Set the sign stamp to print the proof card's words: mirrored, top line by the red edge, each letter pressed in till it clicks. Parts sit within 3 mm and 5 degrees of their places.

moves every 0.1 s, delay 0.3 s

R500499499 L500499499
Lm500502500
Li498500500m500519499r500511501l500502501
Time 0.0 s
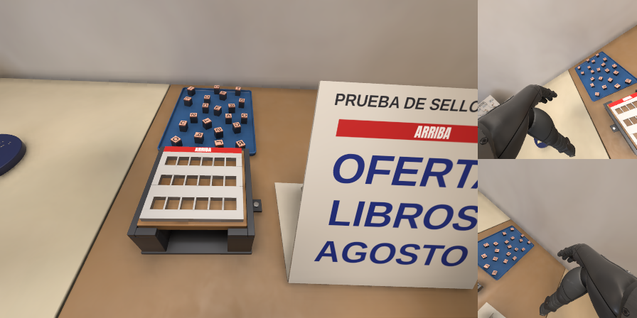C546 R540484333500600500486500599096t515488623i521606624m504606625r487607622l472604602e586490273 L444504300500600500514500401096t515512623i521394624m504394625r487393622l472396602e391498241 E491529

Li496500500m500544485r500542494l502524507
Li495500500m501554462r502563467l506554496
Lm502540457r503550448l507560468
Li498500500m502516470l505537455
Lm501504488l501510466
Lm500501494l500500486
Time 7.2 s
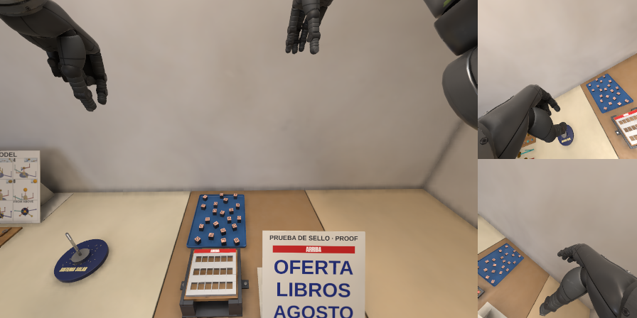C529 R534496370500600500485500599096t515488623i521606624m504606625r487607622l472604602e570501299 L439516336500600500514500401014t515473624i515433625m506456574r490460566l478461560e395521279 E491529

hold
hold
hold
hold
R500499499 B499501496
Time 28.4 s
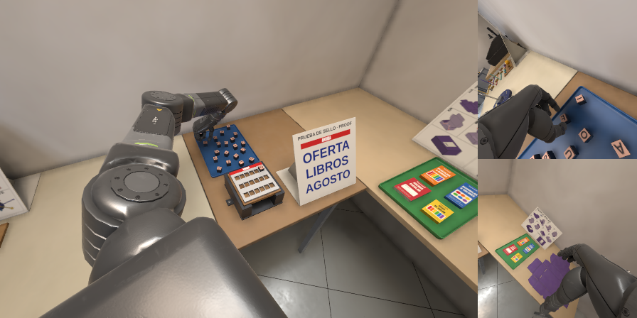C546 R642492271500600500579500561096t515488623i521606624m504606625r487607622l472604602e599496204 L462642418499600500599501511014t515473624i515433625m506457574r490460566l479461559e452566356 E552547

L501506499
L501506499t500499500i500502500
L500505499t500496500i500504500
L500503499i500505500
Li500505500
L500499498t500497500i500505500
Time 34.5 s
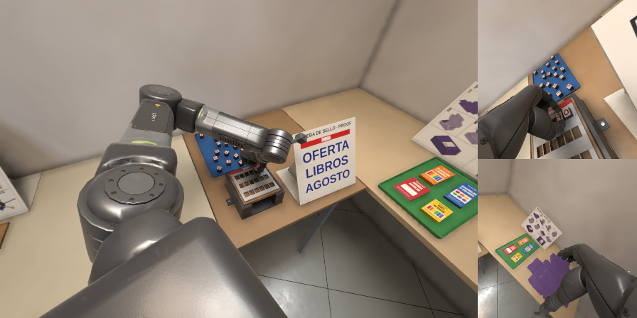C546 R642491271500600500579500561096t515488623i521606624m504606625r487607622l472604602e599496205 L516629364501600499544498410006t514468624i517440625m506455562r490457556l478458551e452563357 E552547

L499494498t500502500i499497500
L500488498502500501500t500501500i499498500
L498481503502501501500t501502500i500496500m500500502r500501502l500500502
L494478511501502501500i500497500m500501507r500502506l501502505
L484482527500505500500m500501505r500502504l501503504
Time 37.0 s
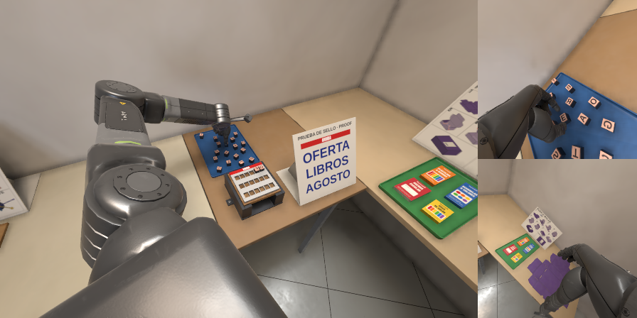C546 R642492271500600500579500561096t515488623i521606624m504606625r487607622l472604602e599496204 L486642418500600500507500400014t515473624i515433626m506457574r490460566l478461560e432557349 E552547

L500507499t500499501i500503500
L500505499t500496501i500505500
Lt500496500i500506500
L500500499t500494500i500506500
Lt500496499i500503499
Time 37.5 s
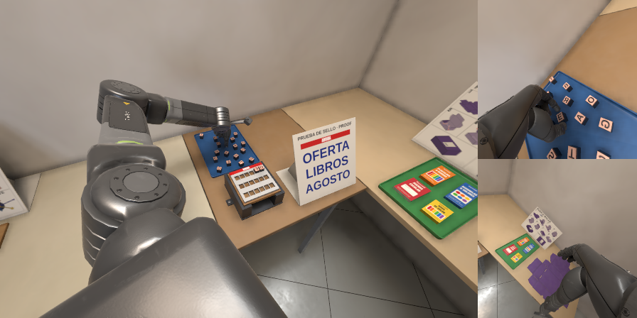C546 R642492271500600500579500561096t515488623i521606624m504606625r487607622l472604602e599496204 L487645418501600500507500400013t515473624i515434626m506457574r490460566l478461560e433558350 E552547

Lt501492498i501507498m500500498r500500499l501500498
L500498498t502487496i502512496m500500497r500500497
L500494498t501486495i502514495m500500497l501500497
L499487499t501486496i502514495m500500497r500500497
L500472498501502500500m500500497r500500497l501500497
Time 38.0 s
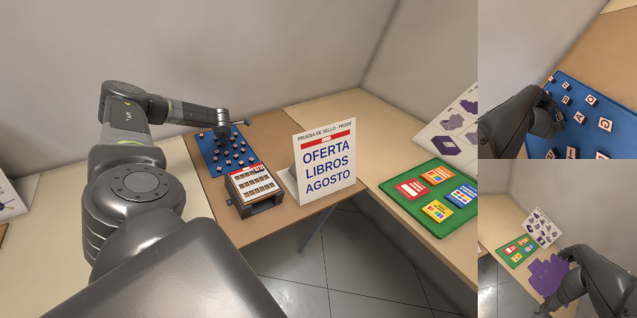C546 R642492271500600500579500561096t515488623i521606624m504606625r487607622l472604602e599496204 L487646418500600500507500400005t515468624i515439625m506457573r490460565l479461559e434558350 E552547

L502458495501505500500m500500497r500500497
L505448489500513500500m500500497r500500497l500500498
L507449482500523500500m500500497r500500497l500500498
L511459474500535500500
L513474469500543500500t502486496m500500497r500499498l500499498
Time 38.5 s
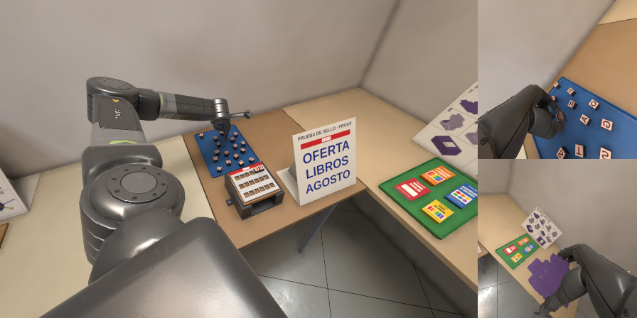C546 R642492271500600500579500561096t515488623i521606624m504606625r487607622l472604602e599496204 L487634417500600501503500400004t515467624i516440625m507456568r491460560l479461555e429555348 E552547

L515487467499545500500
L514495469499544500500e489497491
L515499469500543499500m500499498r499499499l500499499e492501495
L514499471500542499500
L514499470500542500500
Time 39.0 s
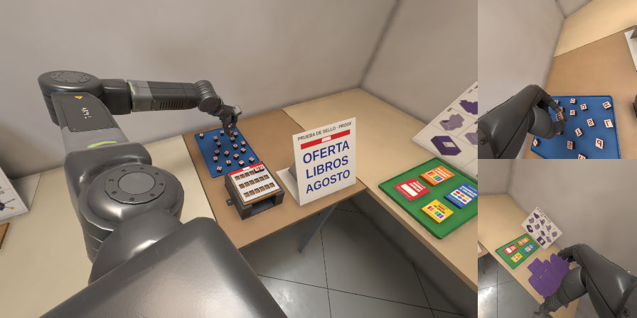C546 R642492271500600500579500561096t515488623i521606624m504606625r487607622l472604602e599496204 L493619403500600500441500419004t515467624i516440625m507456564r491460557l479460552e418548341 E552547

L515500468499546500500r500498499l500499499
L517500464500549500500
L518499463500552500500
L518499462500553500500
L518499463499553500500
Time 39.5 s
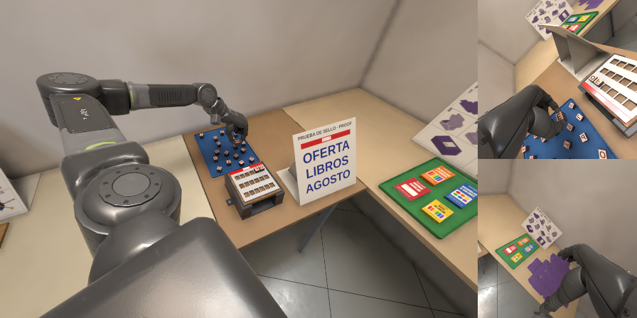C546 R642492271500600500579500561096t515488623i521606624m504606625r487607622l472604602e599496204 L499619390500600500403499474005t515467624i516440625m507455563r490458556l478458551e417549340 E552547

L517500463499552500500
L515501465499549500500
L513502471500541500500
L510504478500530501500
L506506485500520501500
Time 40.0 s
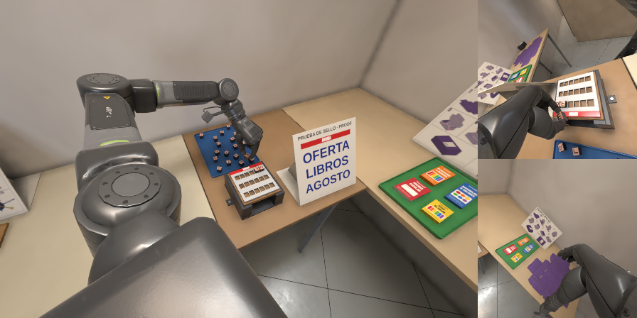C546 R642492271500600500579500561096t515488623i521606624m504606625r487607622l472604602e599496204 L508619371500600500421500561005t515467624i516440625m507455563r490457556l478458551e429552348 E552547

L502506492500511500500e509500504
L500504496
hold
L500500498
hold
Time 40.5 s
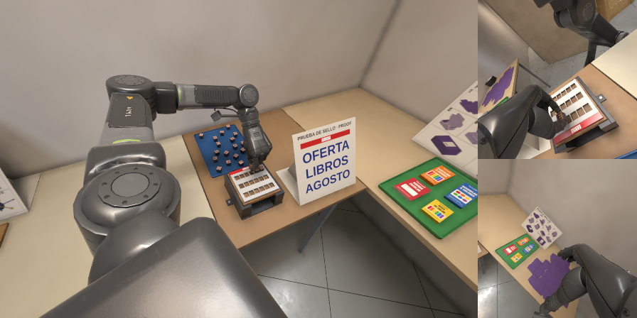C546 R642492271500600500579500561096t515488623i521606624m504606625r487607622l472604602e598496204 L512622361500600500459500591005t515467624i516440625m507455563r490457556l478458551e439556353 E552547

hold
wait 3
L499501499
L498504498500499500500
L498507498
L499506499
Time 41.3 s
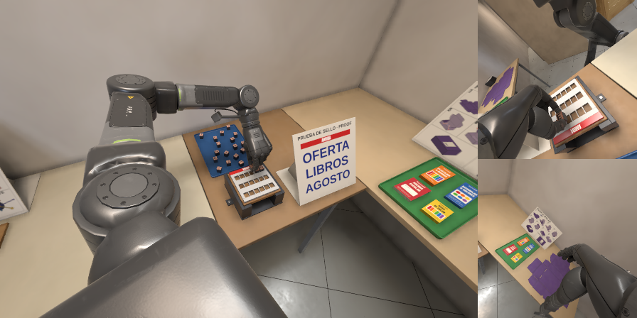C546 R642492271500600500579500561096t515488623i521606624m504606625r487607622l472604602e598496204 L512622361500600500459500591005t515467624i516440625m507455563r490457556l478458551e439555353 E552547

L500505499
L500503499
L500503498
L500503499
hold
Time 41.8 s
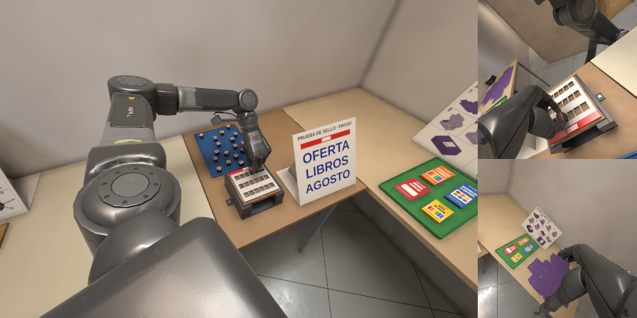C546 R642492271500600500579500561096t515488623i521606624m504606625r487607622l472604602e599496204 L512625361500600499458501591005t515467624i516440625m507455563r490457556l478458551e439556353 E552547

L500500499
hold
hold
L500502499t502483494i503517494
L500506498t502482494
L500508498
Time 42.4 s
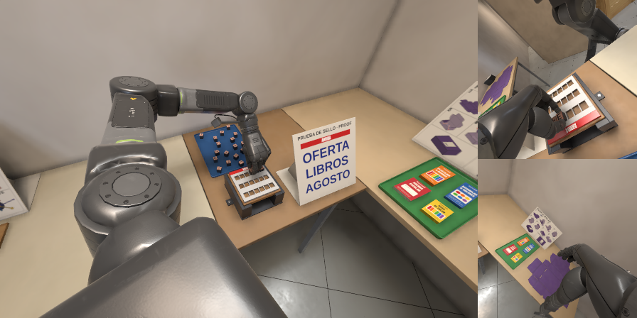C546 R642492271500600500579500561096t515488623i521606624m504606625r487607622l472604602e598496204 L512627361500600499458501591005t515467624i516440625m507455563r490457556l478458551e440556353 E552547

L499508499i503518493
L499508499
hold
Lt502480493i503519493
Lt502479492i503520492
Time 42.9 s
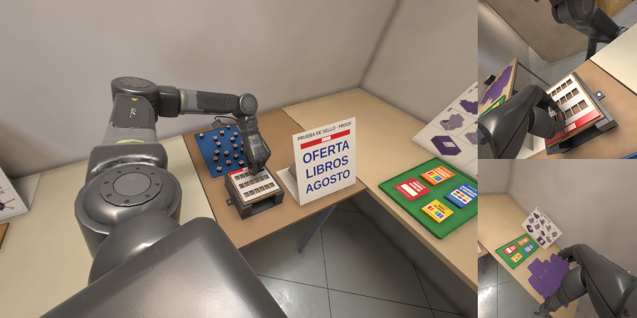C546 R642492271500600500579500561096t515488623i521606624m504606625r487607622l472604602e599496204 L512629361500600499458501591004t515467624i516440625m507455563r490457556l478458551e440557354 E552547

Li504520492
L499506499t501489497i502511497
L499502499t500500501i500500501
L499500499t500501500i499499500
L499499499t500501500i499498500
L500498499t500502499i500498499
Lt500502500i500498500
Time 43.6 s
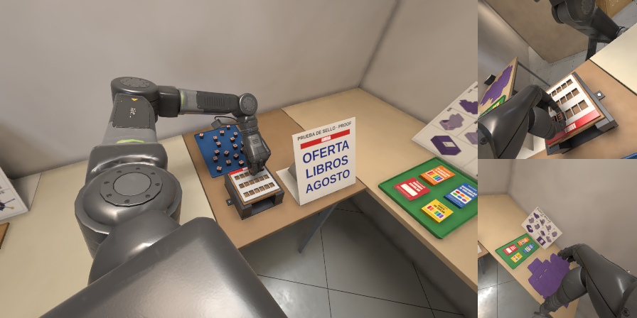C546 R642492271500600500579500561096t515488623i521606624m504606625r487607622l472604602e598496205 L512629362500600499458501591006t515469625i516439626m507455563r490457556l478458551e440557354 E552547

L500494499t500502500i500498500
L500488498
L499481501501497500500t500502500i499497500m500501505r500501502l500501501
L497477507501493500500t500502500m500502507r500502506l501502505
L493480522500483500500t500502500m500501508r500501505l500502504
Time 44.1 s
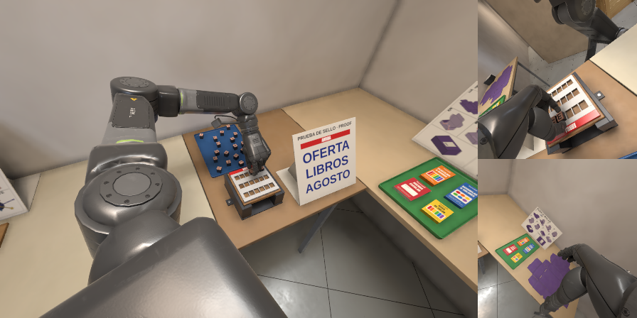C546 R642492271500600500579500561096t515488623i521606624m504606625r487607622l472604602e598496204 L512628361500600499458501591010t515471624i516436625m507455563r490457556l478458551e440557353 E552547

L488489540500469500500r500501503l501502505
L483498555500458500500m499499504r500502503l500501504
L480503561500452500500m499500502r500502503l501501504
L480509564500450500500m500500502r500501503l500500502
L481517565501449500500
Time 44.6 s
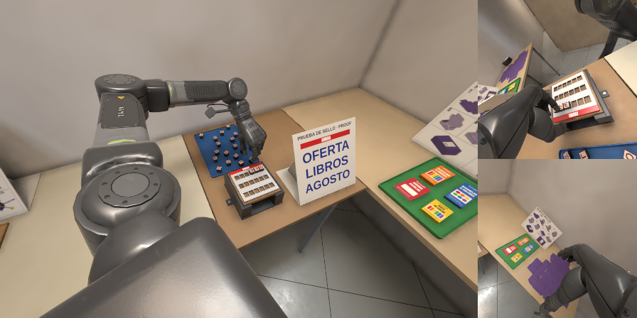C546 R642492271500600500579500561096t515488623i521606624m504606625r487607622l472604602e598496204 L508620373500600500432500573013t515473624i515433625m507457571r490459561l478461556e435554352 E552547

L480527566501448500500r500499501l500500501
L480534565501449501500r500499501
L482536559501454501500r500499501e517509508
L486533549501462500500
L491523533502474500500
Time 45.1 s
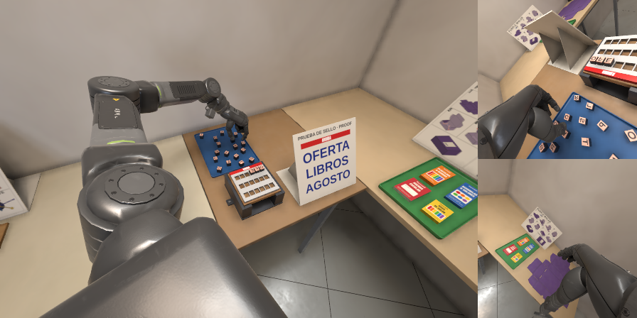C546 R642492271500600500579500561096t515488623i521606624m504606625r487607622l472604602e599496204 L499629406500600499400500494013t515473624i515433625m507457573r490460565l478461560e431555349 E552547

L495515516502486500500
L499506504
hold
L500499498
L500499498500500501500
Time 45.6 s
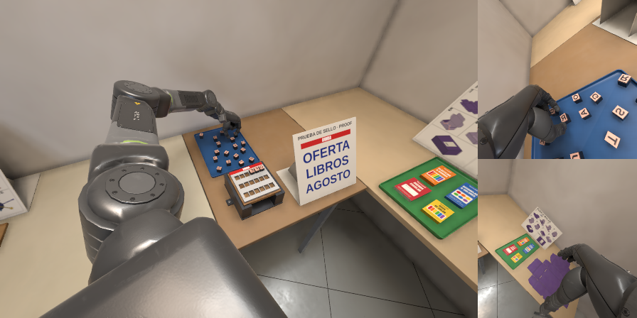C546 R642491271500600500579500561096t515488623i521606624m504606625r487607622l472604602e598496204 L493642425500600499415500447013t515473624i515433625m507457574r490460566l478461560e439559352 E552547

hold
hold
hold
hold
hold
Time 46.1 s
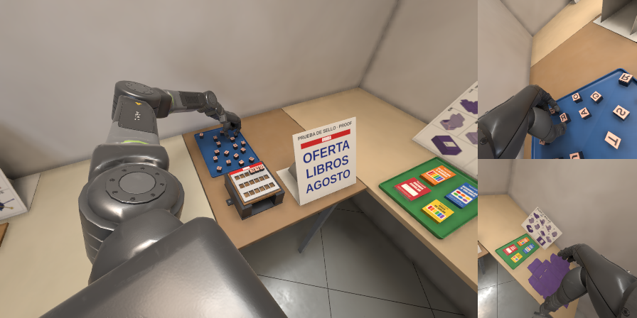C546 R642491271500600500579500561096t515488623i521606624m504606625r487607622l472604602e598496204 L493642425500600499415499447013t515473624i515433625m507457574r490460566l478461560e439560353 E552547

hold
L500501498
L500504498501500499500
L500506498
L500507498t500498500i500503500
L500505498t500496500i500505500
L500503498t500496500i500505500
Lt500496500i501505500
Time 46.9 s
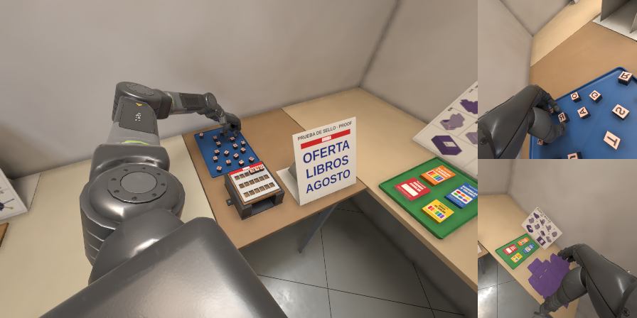C546 R642491271500600500579500561096t515488623i521606624m504606625r487607622l472604602e598496204 L493643425500600500415500447013t515473624i515433625m507457574r490460566l478461560e439560353 E552547

Lt500497500
L500498499t500499500i500501500
L500497499t501496499i501506498l500500499
L500494499t501491497i502511496m500500497r500500497l501500497
L500487497t501487496i502515495
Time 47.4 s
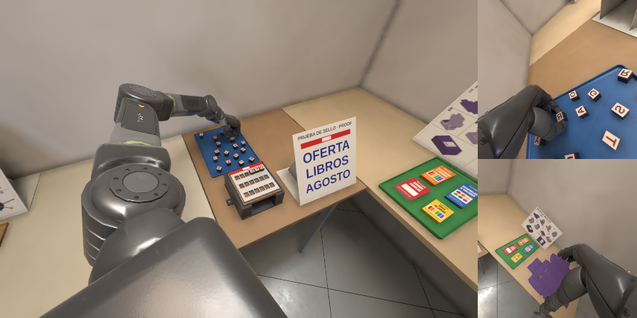C546 R642491271500600500579500561096t515488623i521606624m504606625r487607622l472604602e598496204 L493646425501600500415501447007t515469624i515438626m507457574r490460566l478461560e440561353 E552547

L501472492500496500500t501487496i502513496m500500497r500500497l501499497
L503460485500491500500t501487496m500500497r500500497l501499497
L504460477500487500500m500500497r500500497
L506468471499484500500m500500497r500500497l500500498
L507473469499482500500
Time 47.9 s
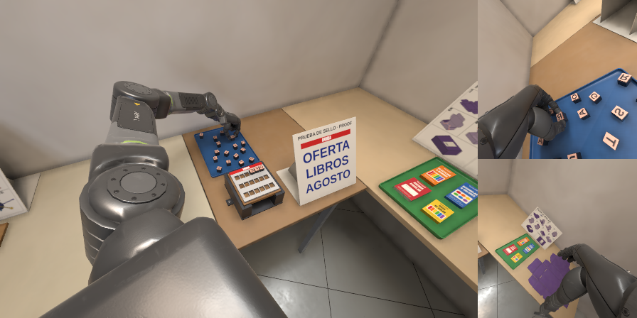C546 R642491271500600500579500561096t515488623i521606624m504606625r487607622l472604602e598496204 L494641424500600500416500446005t515468624i516441625m507457571r490460563l479461557e437558352 E552547

L507475470500481500500m500500497r500499497l500500498
L508478467500479500500
L509484462499476500500m500500497l500499498
R500499498 L510487459500474500500t502487496m500499498r499499499
L510490454500471500500
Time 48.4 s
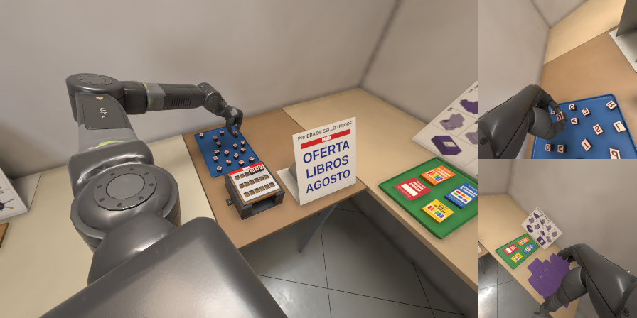C546 R642491271500600500579500561096t515488623i521606624m504606625r487607622l472604602e599496204 L496625411500600500434500425005t515468624i516440625m507457567r491460559l479460553e423551345 E552547

L513494446500466500500
L515498438499461500500m500499499r500499499l500499499
L516501434499459500500
L515503436499460501500e550508529
L512506447500467501500e551507525
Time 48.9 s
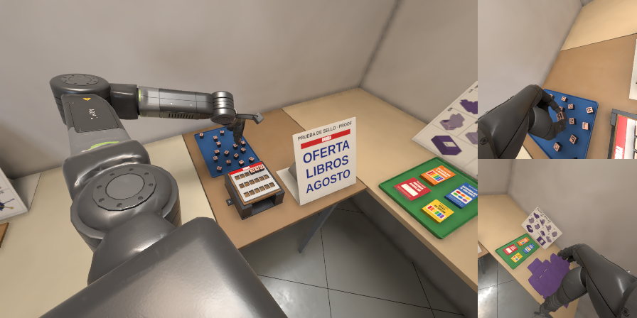C546 R642491271500600500579500561096t515488623i521606624m504606625r487607622l472604602e599496204 L500619392500600500470500405005t515468624i516440625m507456564r490458557l479459552e421551343 E552547

L508507462500476501500
L504507478499486501500
L502504490
hold
hold
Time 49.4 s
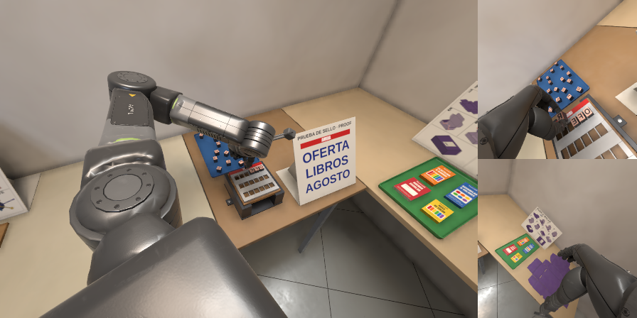C546 R642491271500600500579500561096t515488623i521606624m504606625r487607622l472604602e598496204 L507621362501600502536501407005t515468624i516440625m507455563r490458556l478458551e441554354 E552547

hold
L500499498
hold
hold
hold
hold
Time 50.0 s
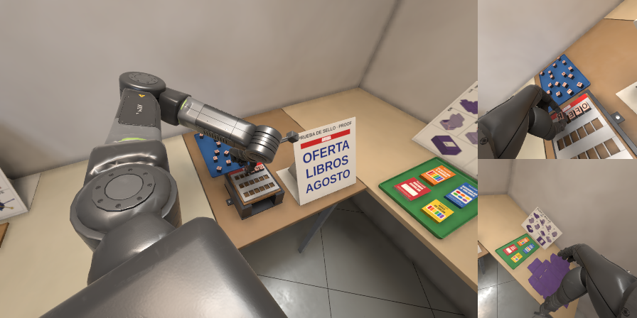C546 R642491271500600500579500561096t515488623i521606624m504606625r487607622l472604602e598496204 L508622360500600500540500409005t515468624i516440625m507455563r490458556l478458551e444555355 E552547

L499502499500497500500
L498506500500495500500
L499507500
L500506499
L500505499
L499504499
L500503499
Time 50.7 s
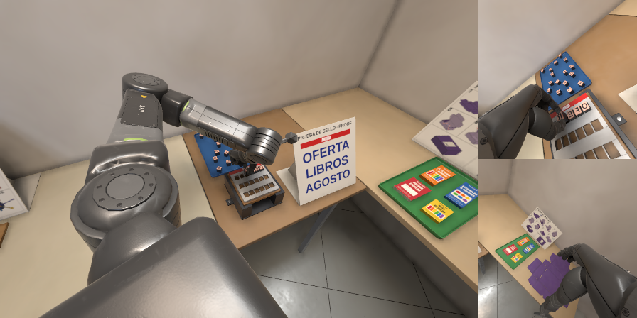C546 R642491271500600500579500561096t515488623i521606624m504606625r487607622l472604602e598496204 L507624360500600500544500410005t515468624i516440625m507455563r490458556l478458551e445556356 E552547

L500503498
hold
hold
L500499499
hold
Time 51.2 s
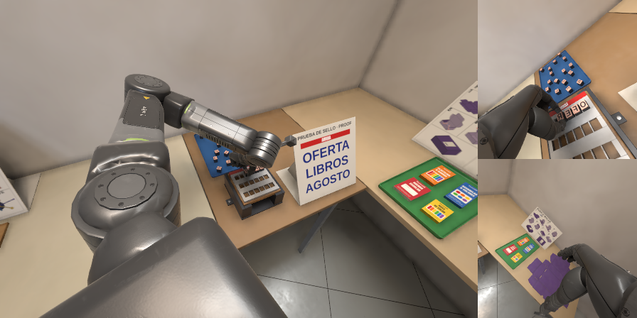C546 R642491271500600500579500561096t515488623i521606624m504606625r487607622l472604602e598496205 L507627360500600500544500410005t515468624i516440625m507455563r490458556l478458551e446557356 E552547

hold
L500502499t503481493i502519492
L500506499t503479492i503521491r500499500
L500508499t504478492i504521491
L499509498t503476492i504522491
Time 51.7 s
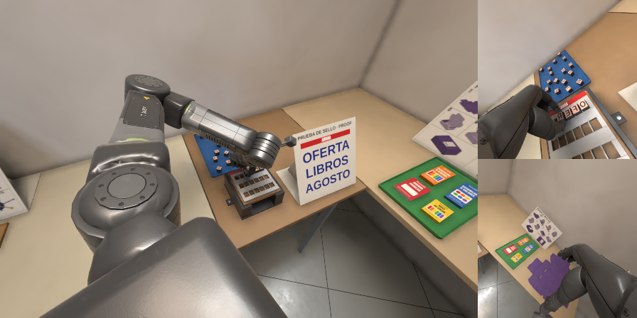C546 R642491271500600500579500561096t515488623i521606624m504606625r487607622l472604602e598496204 L507627360500600500544500410005t515468624i516440625m507455563r490458556l478458551e446557356 E552547

L499508499t504475491i505524490
L499508499t502476491i504524489
Li504524490
Lt502478492i504523491
hold
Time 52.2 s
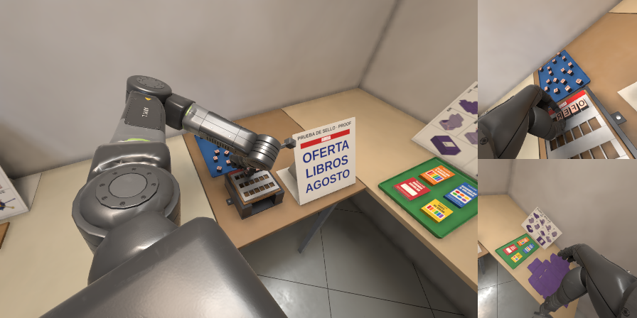C546 R642491271500600500579500561096t515488623i521606624m504606625r487607622l472604602e598496205 L508629361501600501544501410004t516467624i516441625m507455563r490457556l478458551e446558357 E552547

L500506500t500489497i500512496
L501503500t499500500i498502499
L501501500t498501500i498499500
L500500499t499501500i499498500
L500498499t500501500i499498500
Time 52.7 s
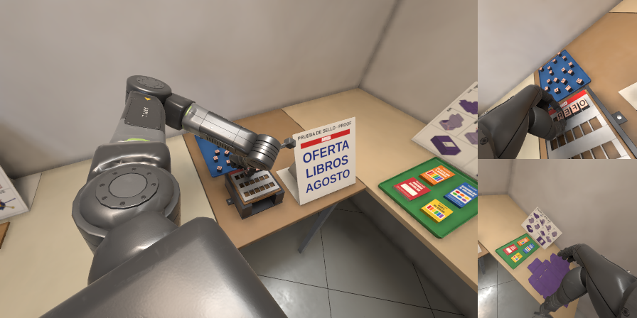C546 R642491271500600500579500561096t515488623i521606624m504606625r487607622l472604602e599496205 L508629360501600501545501411005t517468624i518440625m507455563r490457556l478458551e446558357 E552547

Lt500502500i499497500
L499494499
L499488499
L499482501t500502500i499497500m500500502r500500503l500501501
L499478505i499497500m500501506r500502506l500502505
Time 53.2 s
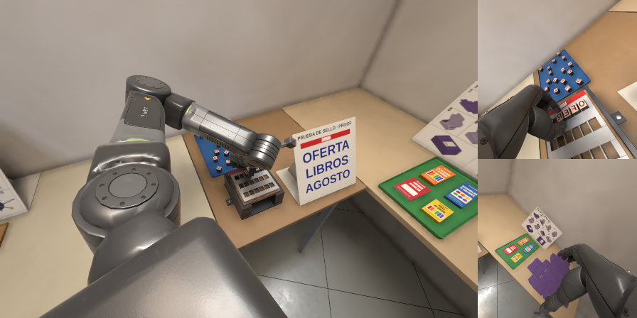C546 R642491271500600500579500561096t515488623i521606624m504606625r487607622l472604602e598496204 L507628360500600500544500410010t515471624i516437625m507455563r490457556l478458551e446557356 E552547

L496481516500501500500m499502509r500501503l500501504
L493489531500502500500i500498500r500502505l501501506
L489496548500503500500i500499500m499499504r500501504
L486498561500504500500m500500502r500501504l501501504
L484499568500505500500m500500502
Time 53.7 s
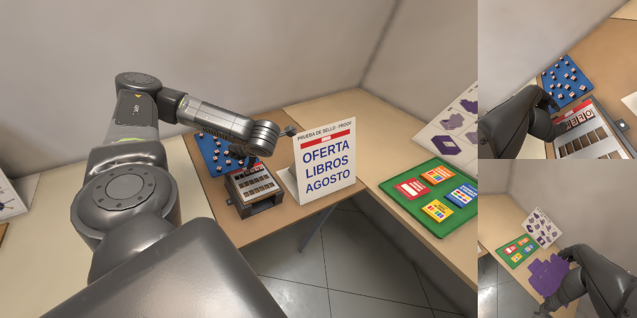C546 R642491271500600500579500561096t515488623i521606624m504606625r487607622l472604602e598496205 L507621363500600500544500410013t515473624i515434625m507456568r490458561l478460555e443555355 E552547

L483499571501505500500r500500502
L483500572501505500500e498496500
L484501571501504500500m500500501e506497503
L484508572501504499500e515501507
L484518571501505499500
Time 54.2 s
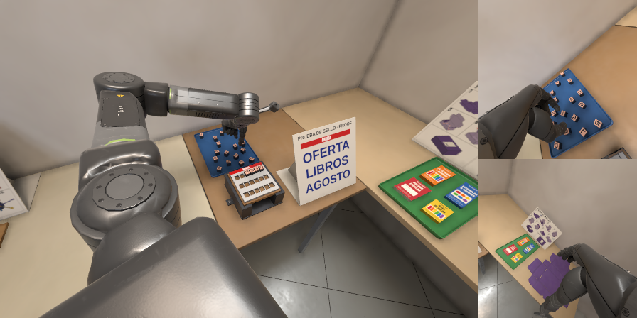C546 R642491271500600500579500561096t515488623i521606624m504606625r487607622l472604602e598496204 L499620397500600499537499407014t515473624i515432625m506457573r490459566l479461560e435553351 E552547

L484526568502505500500
L486530561502504500500
L489531552501503500500
L491529541501503500500
L494526529
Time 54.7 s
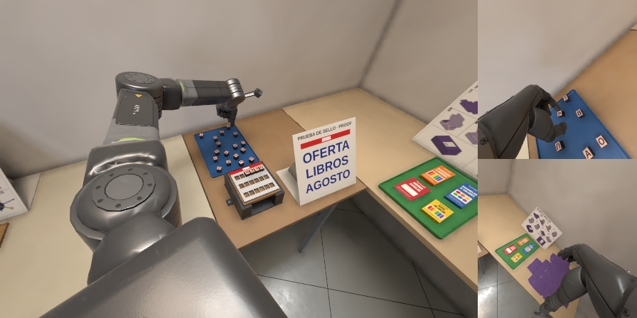C546 R642491271500600500579500561096t515488623i521606624m504606625r487607622l472604602e599496204 L491629433500600499529499404014t515473624i515432625m506457574r490459566l479461560e443555355 E552547

L497517515502501500500
L500509505
L500503500
hold
hold
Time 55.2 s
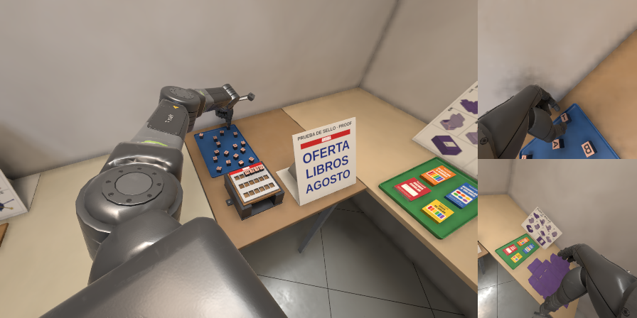C546 R642492271500600500579500561096t515488623i521606624m504606625r487607622l472604602e598496203 L487641449500600499526500403014t515473624i515432625m506457574r490459566l479461560e462565357 E552547

hold
hold
hold
hold
hold
hold
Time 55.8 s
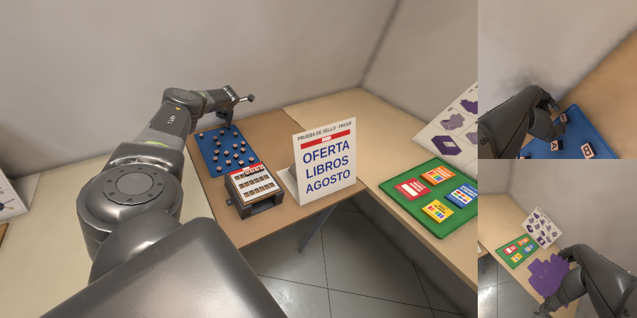C546 R642491271500600500579500561096t515488623i521606624m504606625r487607622l472604602e598496204 L487642450500600500526500403014t515473624i515432625m506457574r490459566l479461560e463566357 E552547

L500497498
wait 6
L500501497
L500504497500501500500
L500506497
L500506498t500498500i500503500
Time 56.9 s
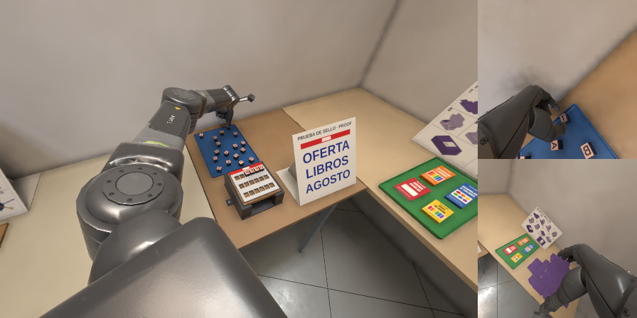C546 R642491271500600500579500561096t515488623i521606624m504606625r487607622l472604602e598496204 L487642449500600500526500403014t515473624i515432625m506457574r490459566l479461560e463566357 E552547

L500504498t500496500i500505500
L500502499i500505500
L500500499t500496500i500505500
Li500505500
Lt499497500
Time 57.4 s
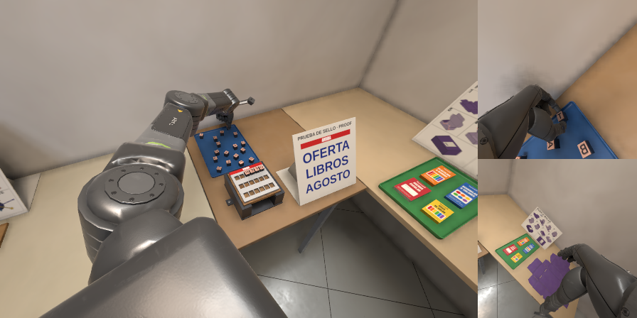C546 R642491271500600500579500561096t515488623i521606624m504606625r487607622l472604602e598496204 L487646449500600500525500403009t515471624i515436626m506457574r490459566l479461560e464568357 E552547

L500497498t500497499i501505498r500500499
L499494498t501491497i502510496m500500497r500500497l500500498
L499487497t501486496i502514495l501500497
L500472494i502512496m500500497r500500497e482480502
L501458488500499500500t502486496i502512496m500500497r500500497l501499497e471471500
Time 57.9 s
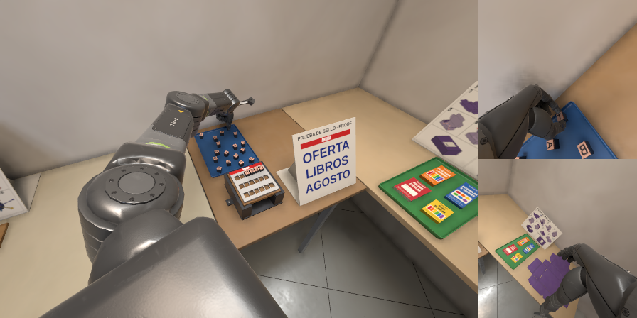C546 R642491271500600500579500561096t515488623i521606624m504606625r487607622l472604602e598496204 L487646449500600500525500403006t515469624i516440625m506457574r490459566l479461560e464568357 E552547

L503453476i502513496m500500497
L506455464500498499500m500500497r500500497l500500498
L509461451500498499500m500500497r500500497l500500498
L511471438499497500500
L513482427499496500500m500500497r499499497l500499498
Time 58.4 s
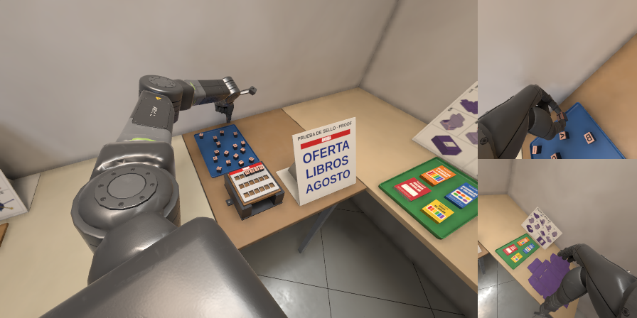C546 R642491271500600500579500561096t515488623i521606624m504606625r487607622l472604602e598496203 L488629443500600500526500403005t515468624i516440625m506456569r490459561l479460555e453558357 E552547

L514491424499496500500
L514497424499496500500m500500497l500499498
L514500424499497500500
L514500423499497500500m500499498r500499499l500499499
L513500423498496500500
